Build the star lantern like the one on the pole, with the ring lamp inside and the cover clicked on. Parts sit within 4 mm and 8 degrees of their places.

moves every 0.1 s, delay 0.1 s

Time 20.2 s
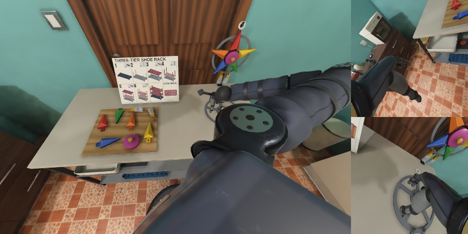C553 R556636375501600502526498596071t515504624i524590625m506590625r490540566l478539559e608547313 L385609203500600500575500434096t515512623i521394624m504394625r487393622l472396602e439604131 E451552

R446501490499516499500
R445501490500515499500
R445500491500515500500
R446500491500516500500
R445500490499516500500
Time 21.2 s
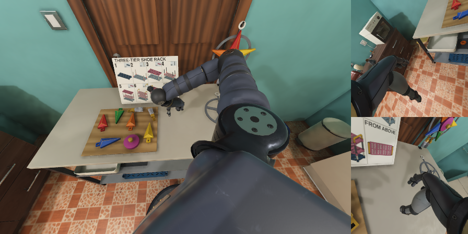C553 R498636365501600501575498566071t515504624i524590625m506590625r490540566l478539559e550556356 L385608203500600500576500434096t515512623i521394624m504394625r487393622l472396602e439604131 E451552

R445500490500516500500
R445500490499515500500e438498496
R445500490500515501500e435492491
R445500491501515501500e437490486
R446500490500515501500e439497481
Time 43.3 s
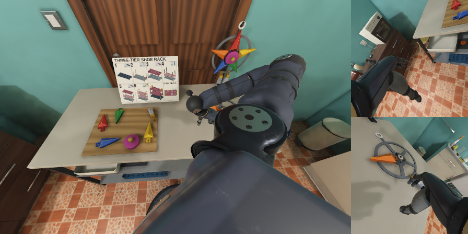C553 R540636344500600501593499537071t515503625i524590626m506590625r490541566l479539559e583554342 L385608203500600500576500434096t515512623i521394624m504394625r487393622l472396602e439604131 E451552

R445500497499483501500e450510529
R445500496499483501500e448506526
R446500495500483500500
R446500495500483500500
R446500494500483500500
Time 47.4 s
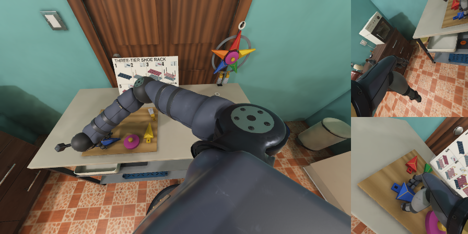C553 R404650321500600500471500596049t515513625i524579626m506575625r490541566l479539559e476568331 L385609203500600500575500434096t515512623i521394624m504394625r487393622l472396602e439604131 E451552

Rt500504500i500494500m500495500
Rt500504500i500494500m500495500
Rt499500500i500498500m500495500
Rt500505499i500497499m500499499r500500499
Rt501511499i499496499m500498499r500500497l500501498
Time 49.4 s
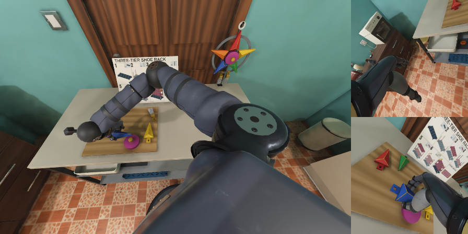C553 R428636327499600499506501600039t515517624i524573626m506569625r490542556l478541551e491561345 L385609203500600500575500434096t515512623i521394624m504394625r487393622l472396602e439604131 E451552

R545500512500519499500
R545501512500519499500e526498514
R545501512500518499500e523491512
R544500512500518500500e522484511
R544500512500519500500e525486511
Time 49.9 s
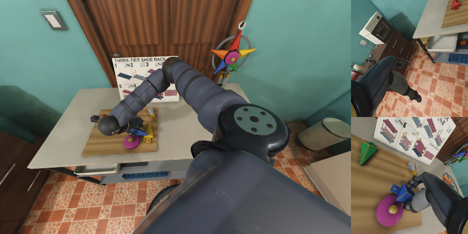C553 R452636333499600500539500592039t515517624i524573626m506569625r490543556l478541551e504558352 L385609203500600500575500434096t515512623i521394624m504394625r487393622l472396602e439604131 E451552

R544500511500519499500
R544500511500518499500
R544500512500518500500
R545500512499518499500
R544500511499519499500
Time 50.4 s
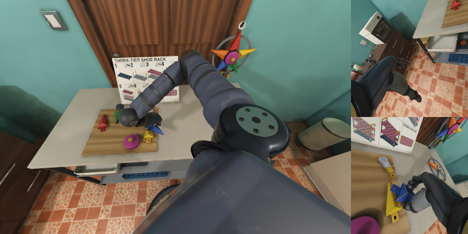C553 R476637339499600500568501574039t515517624i524573626m506569625r490543556l478541551e523556357 L385609203500600500575500434096t515512623i521394624m504394625r487393622l472396602e439604131 E451552

R544500511500519500500
R544500512500518500500
R544500512500518499500
R544500511500518499500t502515497l500501500
R544500511500518499500
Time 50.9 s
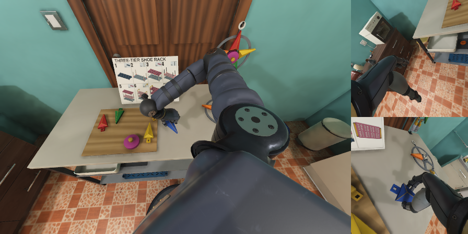C553 R499637345499600500588501547039t515517624i524573626m506569625r490543556l478541551e546556357 L385609203500600500575500434096t515512623i521394624m504394625r487393622l472396602e439604131 E451552

R544500512500518500500
R544500512500519500500
R544500511500519500500
R544500511500518499500
R544500511500518499500
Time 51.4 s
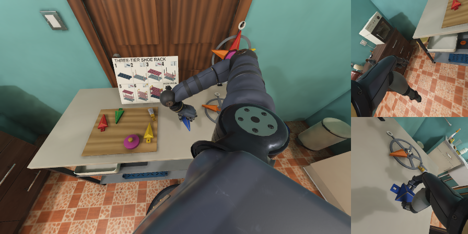C553 R523637351499600500599501514039t516517624i524573626m506569625r490543556l478542551e570555349 L385609203500600500575500434096t515512623i521394624m504394625r487393622l472396602e439604131 E451552

R544500512500518499500
R544500512500518500500
R544500512500518500500
R544500511500518500500
R544500511500518499500
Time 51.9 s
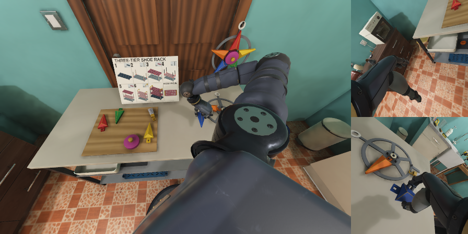C553 R544637357499600500599501484039t516517624i524573626m506569625r490543556l478542551e585553340 L385609203500600500575500434096t515512623i521394624m504394625r487393622l472396602e439604131 E451552

R544500511500519499500
R544502512501519500500
R543504511501518500500e515500483
R537511509500515499500e508501490
R528518507500511500500e501501498
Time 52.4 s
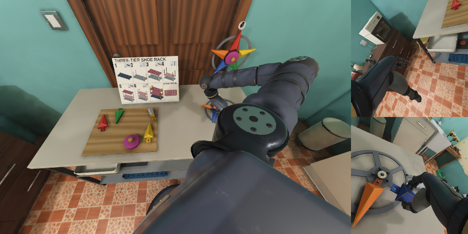C553 R569638363500600500586500449039t516517624i524573626m506569625r490543556l478542551e597551329 L385608203500600500576500434096t515512623i521394624m504394625r487393622l472396602e439604131 E451552

R516520505500507500500e496500504
R507517502e494501506
R502510501e495502503
R500503500
hold
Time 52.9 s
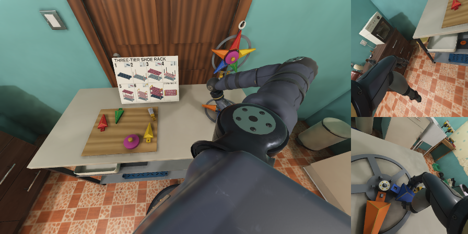C553 R576646365500600500581500442039t516517624i524573626m506569625r490543556l478542551e595552331 L385608203500600500575500434096t515512623i521394624m504394625r487393622l472396602e439604131 E451552

Rt501514498i500492498
hold
hold
R499501500
R498502501501500499500
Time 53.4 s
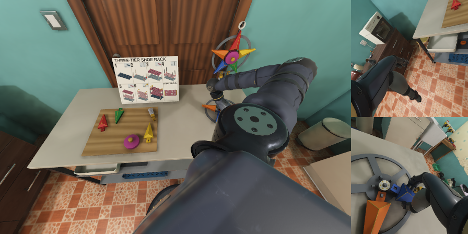C553 R576646365500600500582500442039t516517624i524573625m506569625r490543556l478542551e595552331 L385609203500600500576500434096t515512623i521394624m504394625r487393622l472396602e439604131 E451552

R497503502501500498500
R497504502
R499505501
R500505500
R500504499
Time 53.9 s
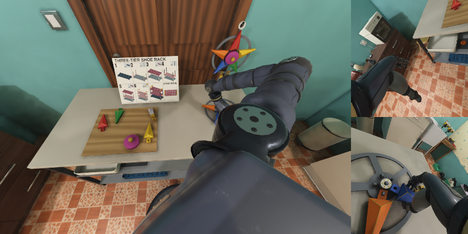C553 R575648366502600501582499442039t516517624i524573625m506569625r490543556l478542551e593552333 L385609203500600500575500434096t515512623i521394624m504394625r487393622l472396602e439604131 E451552

R500505499
R500505500
R500505500
R500504500
hold
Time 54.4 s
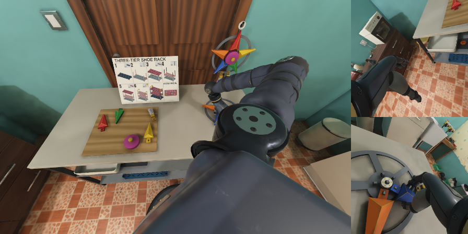C553 R575651366502600501582499442039t516517624i524573625m506569625r490543556l478542551e592553334 L385609203500600500575500434096t515512623i521394624m504394625r487393622l472396602e439604131 E451552

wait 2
R500501500t500507499i500496499m500497499
R500502500t501500500i500499500m500499500
Rt500498500i500501500m500502500
Rt500498500i500503500m500503500
Rt500497500i500504500m500504500
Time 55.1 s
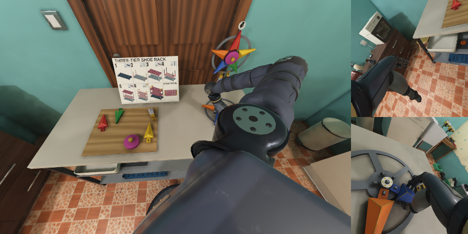C553 R575651366501600501582499442042t516515624i524574625m506570625r490543556l478542551e592553335 L385609203500600500575500434096t515512623i521394624m504394625r487393622l472396602e439604131 E451552

Rt500493500i500508500m500511500r500499502l500499501
Rt500488500i500514500m500517500r500500504l501498505
R500498500t499491500i499512500m500515500r500499504l501499503
R500490500i499507500r500498506l501499505
R498479500t500499500r500498505l501499504
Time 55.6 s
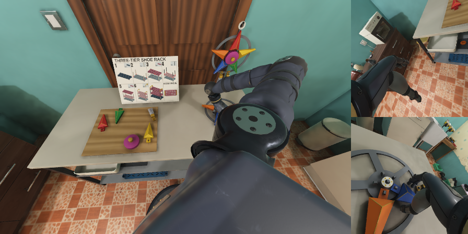C553 R575651366502600501582499442070t515504624i524589625m507588625r490542560l478540555e592553334 L385609203500600500576500434096t515512623i521394624m504394625r487393622l472396602e439604131 E451552

R492469499501503500500r500499504
R482466498500507500500l500499502
R466475497500512500500r500500502
R453487497500516500500l500500501
R446496497499518500500
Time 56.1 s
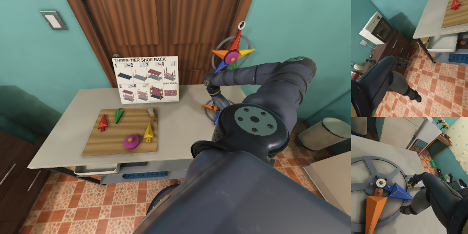C553 R564637365501600502573500432072t515503624i524590625m507590625r490540566l478539559e591552335 L385609203500600500576500434096t515512623i521394624m504394625r487393622l472396602e439604131 E451552

R445499497499519500500
R446500496500519500500
R446500495500518501500
R446500495500518501500
R446500496500519501500e470499518
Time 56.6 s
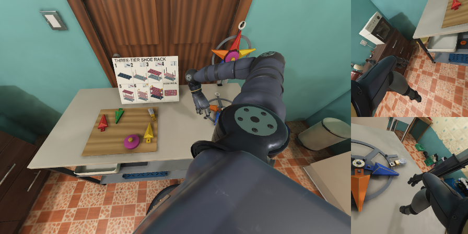C553 R535636363502600500547500412072t515503624i524590625m507590625r490540566l478539559e576554347 L385609203500600500576500434096t515512623i521394624m504394625r487393622l472396602e439604131 E451552

R447500497500519501500
R447499497500519501500
R446500496500518501500
R446500496500518501500
R446500496500519501500
